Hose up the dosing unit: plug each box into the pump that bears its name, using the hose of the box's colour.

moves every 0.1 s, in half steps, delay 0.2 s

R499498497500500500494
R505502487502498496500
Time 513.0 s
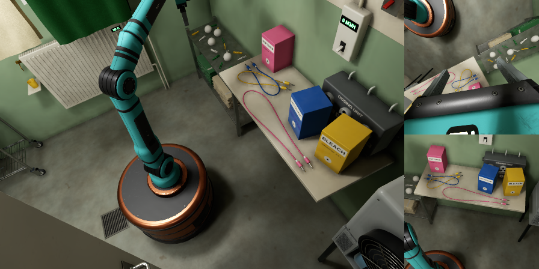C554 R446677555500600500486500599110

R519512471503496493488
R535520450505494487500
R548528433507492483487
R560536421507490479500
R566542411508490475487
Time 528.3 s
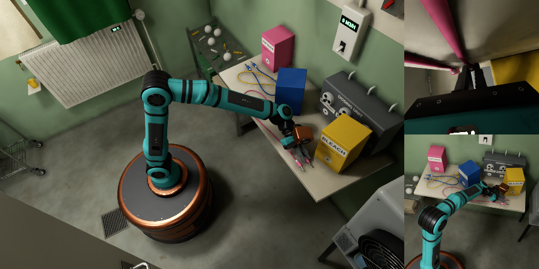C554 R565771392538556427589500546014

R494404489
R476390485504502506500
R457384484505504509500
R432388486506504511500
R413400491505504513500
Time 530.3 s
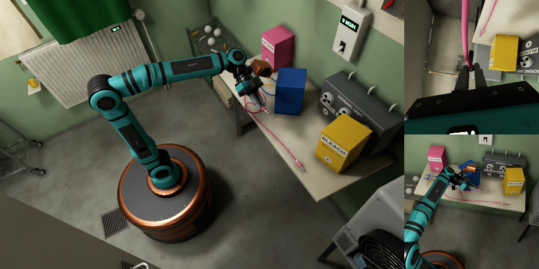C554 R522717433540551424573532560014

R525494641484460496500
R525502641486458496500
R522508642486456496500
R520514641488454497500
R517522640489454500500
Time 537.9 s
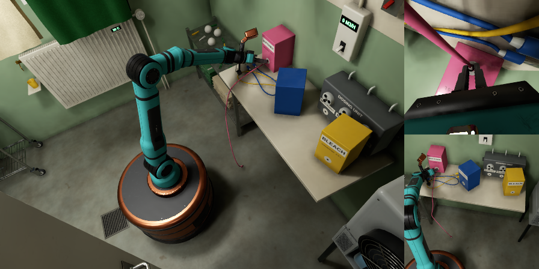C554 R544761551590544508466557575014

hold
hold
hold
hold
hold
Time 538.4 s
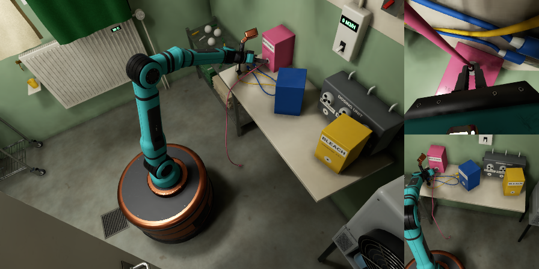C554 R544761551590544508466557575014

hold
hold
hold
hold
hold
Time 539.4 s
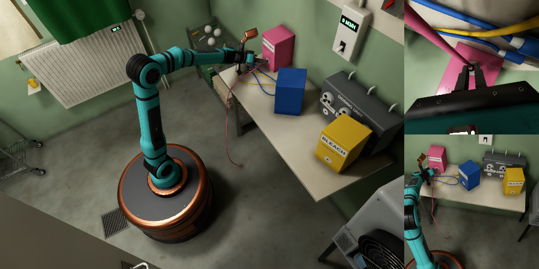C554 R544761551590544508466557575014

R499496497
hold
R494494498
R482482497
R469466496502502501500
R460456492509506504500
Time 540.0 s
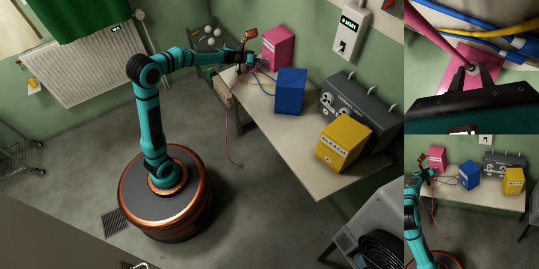C554 R544761551590544508466557575033

R462456486518512508500
R474466485528516512500
R486474483533520514500
R492482479535524515500
R495486476533526514500
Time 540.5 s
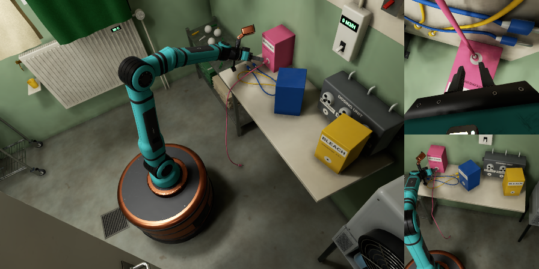C554 R537753549588547506469546583033

R495488472530528515500
R496488468530530515500
R496490464528532516500
R496490459526534515497
R497492457522534514500
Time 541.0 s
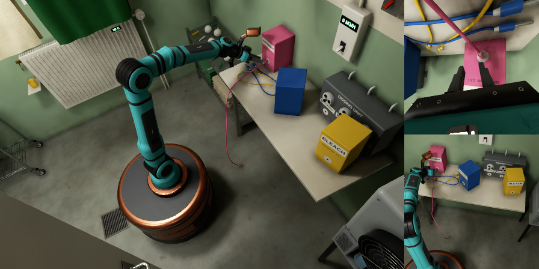C554 R536751543583556502484521597033

R495492455519536512500
R495492450516538513500
R497490446514542513500
R498490445511542511500
R498490443509544510500
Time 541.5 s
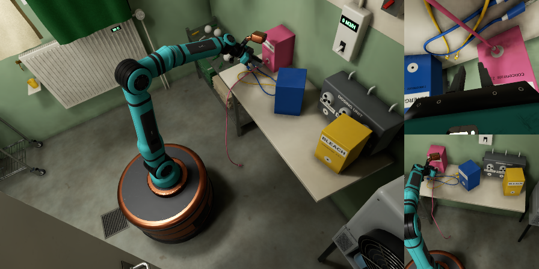C554 R536750534575566490510504599030

R496490442507544509500
R496488442507544509500
R495488441506544507500
R495488441504544506500
R495486441504544506500
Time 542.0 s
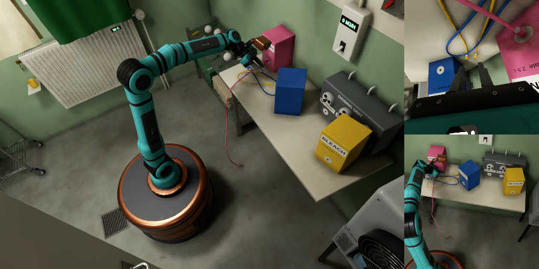C554 R535748522563572472541499591030

R495488441503544508500
R496486442504544506500
R496490444504542506500
R494510452504536506500
R496530464502530505500
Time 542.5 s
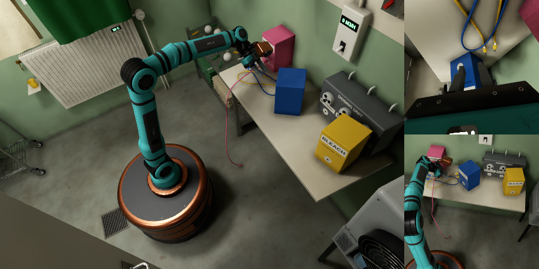C554 R535746509548576456569499572030

R497542477
R498542488
R498528495500502500500
R499518497
hold
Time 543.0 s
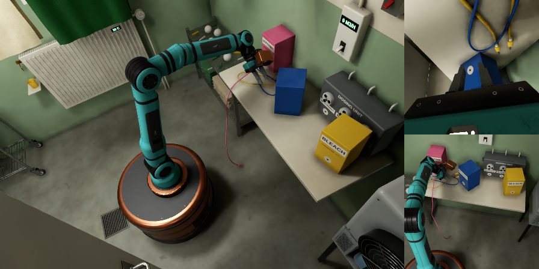C554 R534753503538578450580500560030

R498502499
hold
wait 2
R502528501
R506556502
R507574503
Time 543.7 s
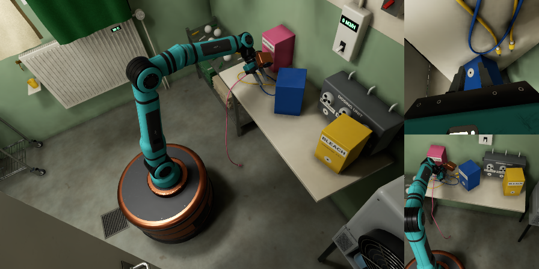C554 R534755503537578450580500560030

R506568502
R501556498
R499544497
R499526497
hold
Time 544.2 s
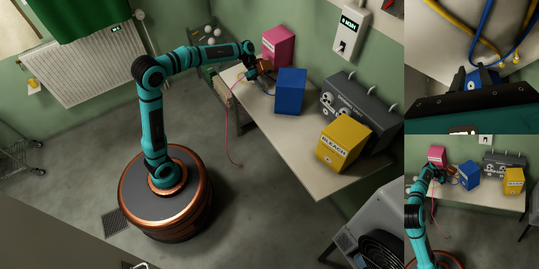C554 R536768504537578450580500560030

hold
R498500499498500499470
hold
hold
hold
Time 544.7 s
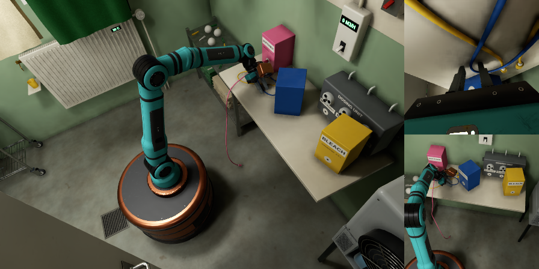C554 R536772504538578450580500560026

R499500497502500501500
hold
hold
R499476497
R499450497
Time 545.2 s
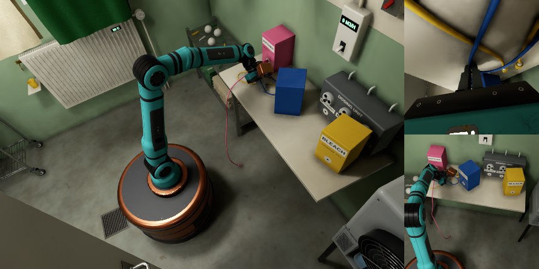C554 R536772504538578450580500560004

R497420497
R497402497499502497500
R496388498497506497500
R494378499495510496500
R488370497493514495500
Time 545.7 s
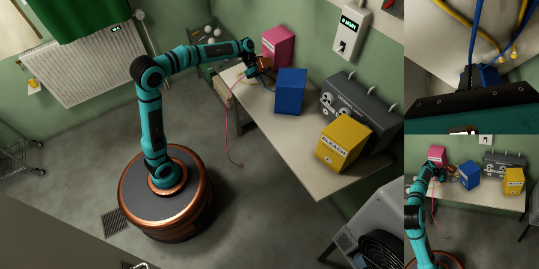C554 R536761504538578450580500560004

R481372494492520494500
R468398488487528495500
R457434479483536493500
R441484464483538493500
R429524448487536495500
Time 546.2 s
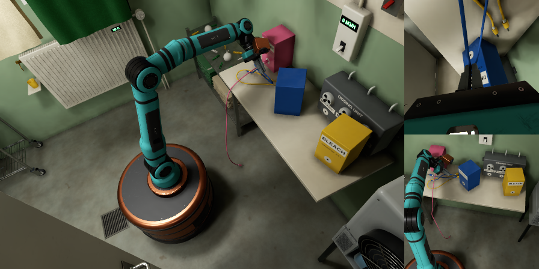C554 R533735504534574441587499550004

R424550428494526499500
R425562416501516503500
R431564407507508503500
R439566402511502505500
R454564398514502504500
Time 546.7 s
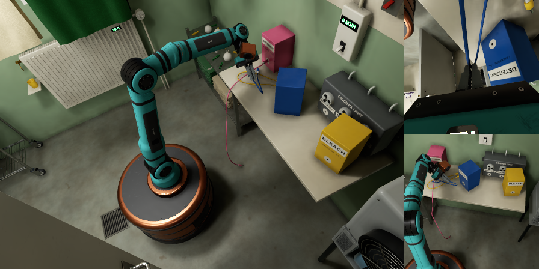C554 R519739492521568429596500529004

R469562393516504504500
R496556392516510504500
R523550395512516503500
R549546410508522501500
R562544426504526500500
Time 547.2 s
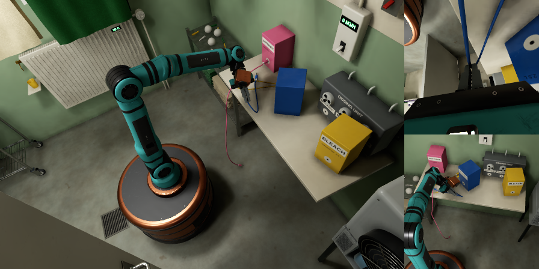C554 R510753470517575436597500525004

R561546448502524501500
R551550463500520500500
R535552480500512500500
R520548489500508500500
R508534497
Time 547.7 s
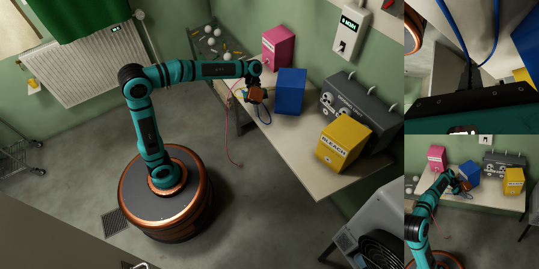C554 R522764455505578437600501508004

hold
hold
hold
hold
R499498497
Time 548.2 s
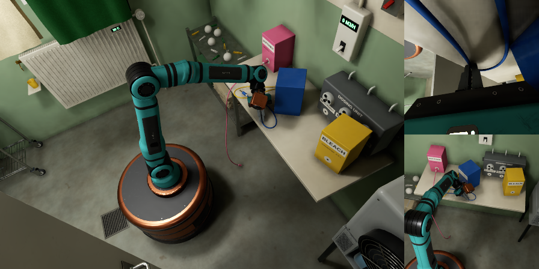C554 R524771453503578437600501505004

R499498497500500500529
hold
hold
hold
R497488507
R496472524
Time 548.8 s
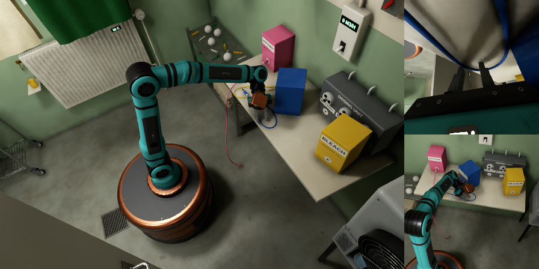C554 R525771453503578437600501505033

R498458536501492498500
R501454539503480499500
R504458532503468499500
R506466522504458502500
R506472516504454502500
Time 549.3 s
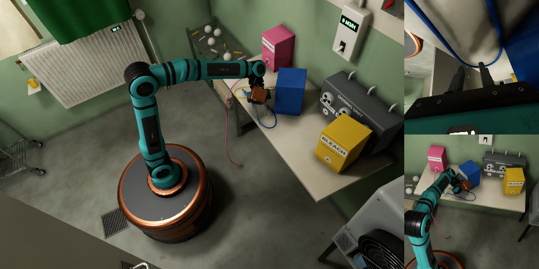C554 R524766458506578438600500509033

R507476514504454502500
R506476511504454500500
R507476514504454500500
R505476513504452500500
R504478515504452500500
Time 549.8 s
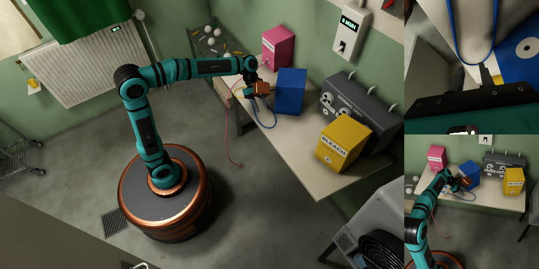C554 R526760463524580445591501541033

R504478515504452500500
R506476516504454500500
R506478518504454500500
R503480519504454500500
R502480520504452500500
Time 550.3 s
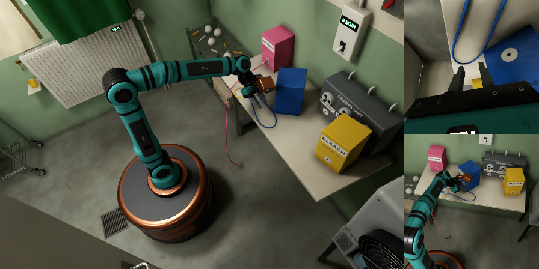C554 R528755466541581459570500571033

R502480520503452499500
R503484523503452497500
R502486525503454497500
R501488524503454497500
R500490526503454499500
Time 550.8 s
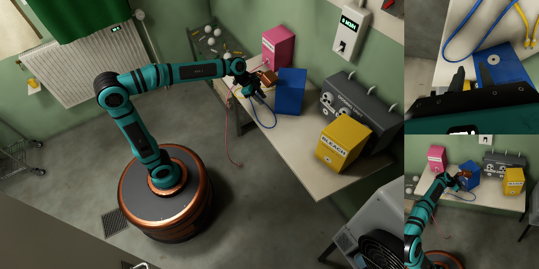C554 R529752471553582478541498591033

R499490528503452497500
R500490530503452497500
R500492530502454496500
R497494532502454496500
R497496533502454496500
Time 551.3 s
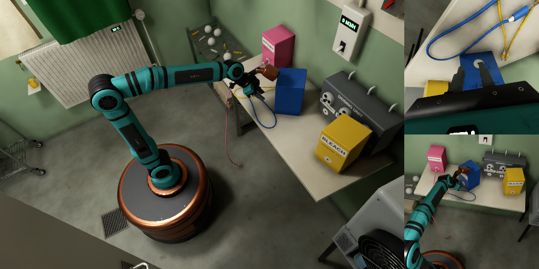C554 R529750477558582500506496600033

R494496534502452496500
R496496535502452494500
R495498537502452494500
R493498536504452495500
R493500536504452495500
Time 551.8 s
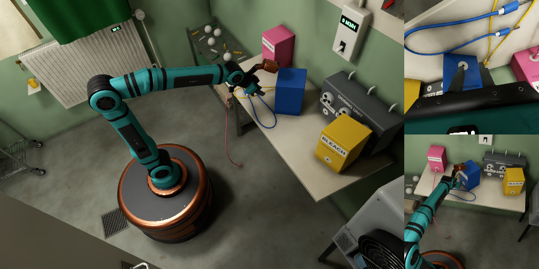C554 R529749484556580520471496596033

R493500536505454493500
R493502536505454493500
R491502535507454494500
R491504535507452494500
R490504533509452493500
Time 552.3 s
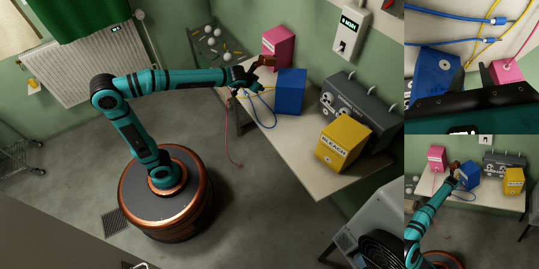C554 R528750493549577541439496579033

R490506533509454493500
R490506533512454492500
R490506533512454492500
R489508530514454493500
R490510528514456493500
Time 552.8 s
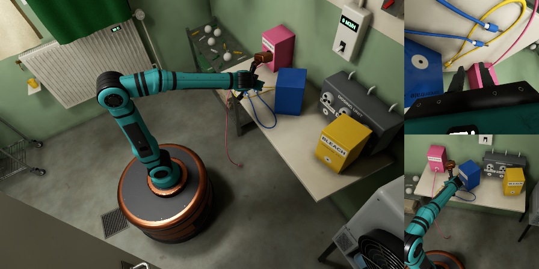C554 R526752500534572560415496553033

R488510528516456494500
R488510528517456492500
R489512526517458492500
R488512523516460494500
R490510518511470494500
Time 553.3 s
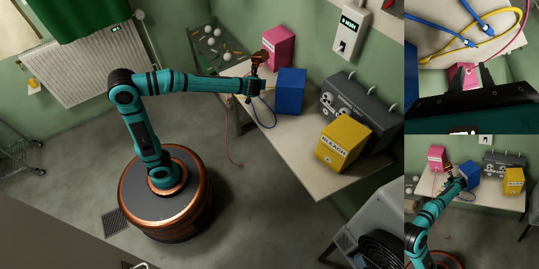C554 R524754507515563576402497521033

R494504508508482497500
hold
hold
hold
hold
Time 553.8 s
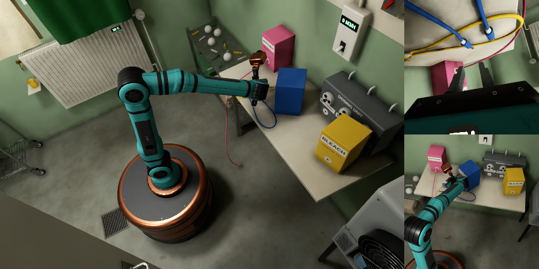C554 R523756510501557582400500501033

hold
R497498501
hold
hold
R497498501
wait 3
R497500501500498500500
R497500501500496500500
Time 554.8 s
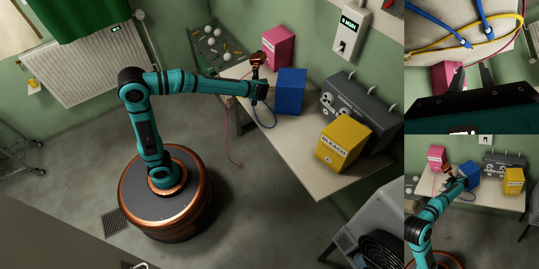C554 R522756510501556583400500501033

R499500502
R499498502501496498500
hold
hold
hold
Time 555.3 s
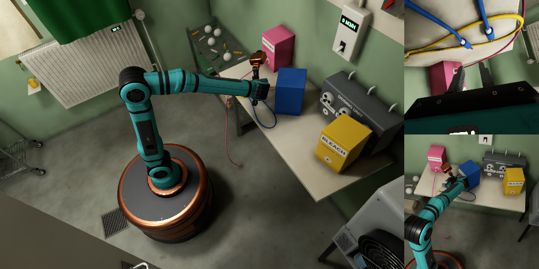C554 R522757511499556583400500499033

R502524501502500501500
R503548503
R505564504501500503500
R503558503
R499550502502500501500
R498538499
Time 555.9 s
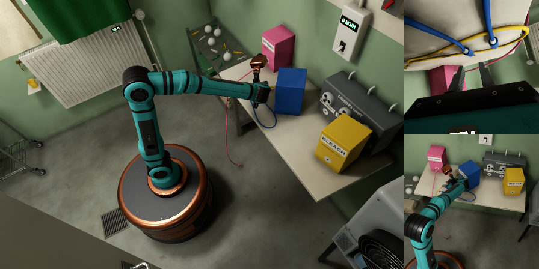C554 R523763511499556583400500499033

R498522499
R498510499
hold
R498500499500500500467
hold
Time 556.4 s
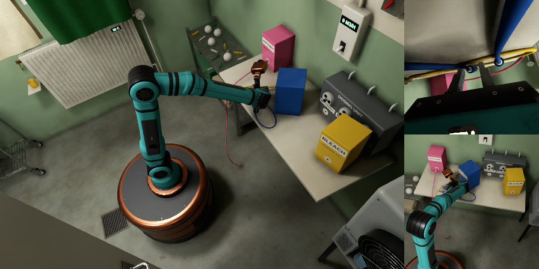C554 R523771512499555584400500499033

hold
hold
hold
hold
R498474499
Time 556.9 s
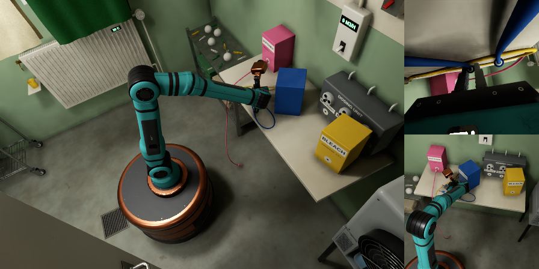C554 R524771512499555584400500499014

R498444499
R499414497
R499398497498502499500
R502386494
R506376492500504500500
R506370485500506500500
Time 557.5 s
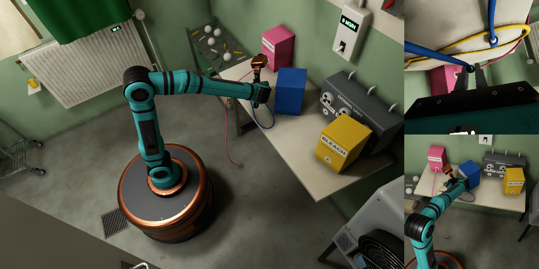C554 R524759511499555583400500499016

R509368480500508500500
R514366473500512500500
R520370463499516502500
R530380445499522502500
R537396429501528503500
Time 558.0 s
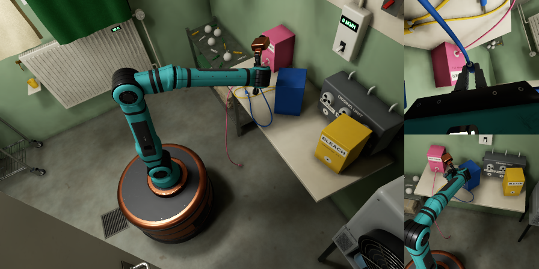C554 R526732508503556583400499504014

R549424410502534501500
R558450394504538502500
R565478384506540501500
R570498382512538498500
R574508384514536497500
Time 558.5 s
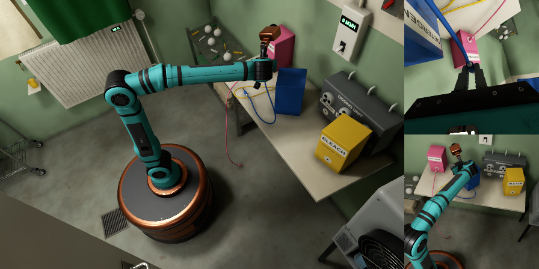C554 R535712492519556581403497525014

R575512384518534494500
R577510387518532493500
R578512388522530490500
R584520390522530490500
R584530395519532491500
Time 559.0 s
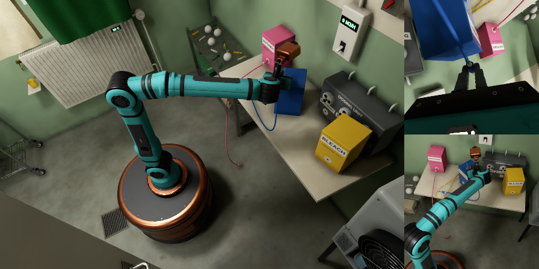C554 R551712467541546579413494549014

R578550405513536495500
R569568421504540500500
R554586440497542507500
R541596459492542514500
R529602478488540519500
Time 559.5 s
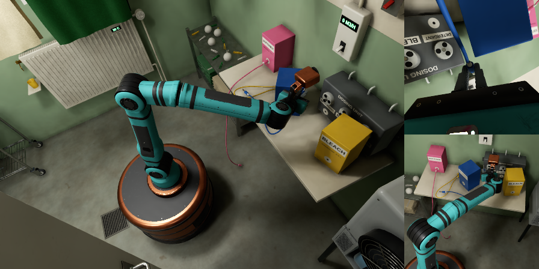C554 R569720445562533571427491568014

R525604491486538522500
R525600502486532522500
R525588507489526521500
R526568511493518517500
R523548512496512509500
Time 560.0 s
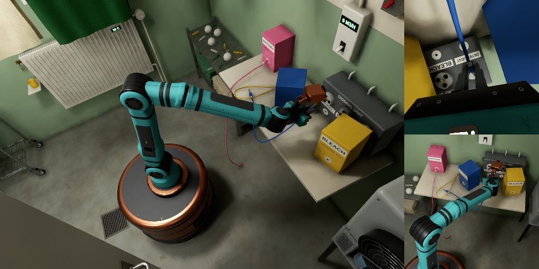C554 R577742439574547548451488586014

R517528512
R510514507499502502500
R503504503
hold
hold
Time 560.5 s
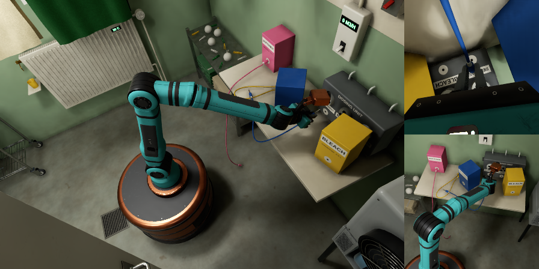C554 R582753441574554540460488591014

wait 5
R499496502
hold
hold
hold
R499514502496502498500
R501530503493502497500
R504548502489500495500
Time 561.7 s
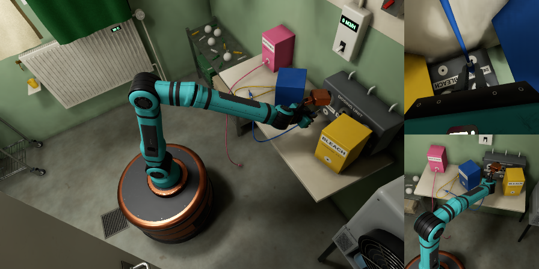C554 R582753441574555540460488591014

R506554502488500497500
R506554502488500497500
R506548502490500498500
R504540502491500496500
R502530501493500497510
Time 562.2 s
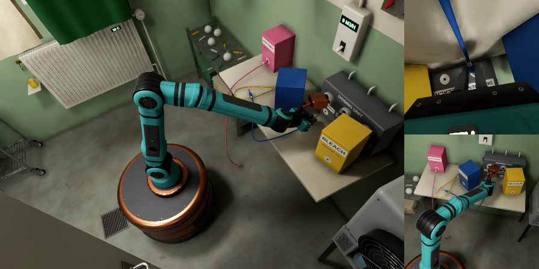C554 R583764442575556535460496592014

R500518500494500498507
R500508500498500499500
hold
hold
R497502501
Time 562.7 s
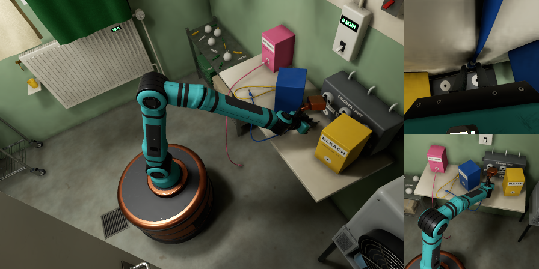C554 R584770442576556533460500592021

R497508501
hold
hold
hold
hold
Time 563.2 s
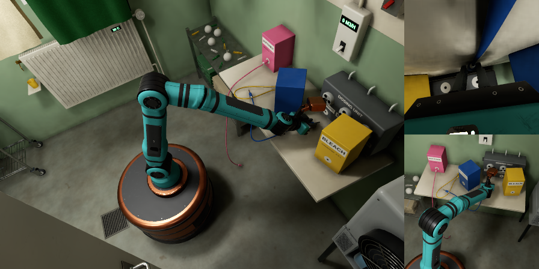C554 R584771442576556533460500592022

R490498498
R484498496
R485498494
R491500496
hold
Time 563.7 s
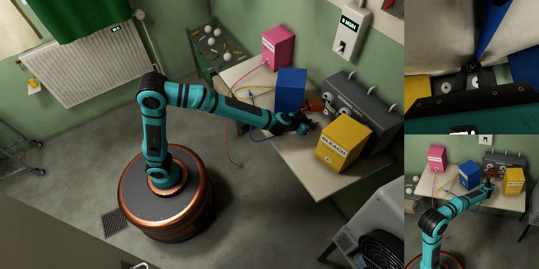C554 R583771441576556533460500592021

hold
hold
R497500501500500500490
R497500501500500500490
R498500499500500500491
R498500499499500502493
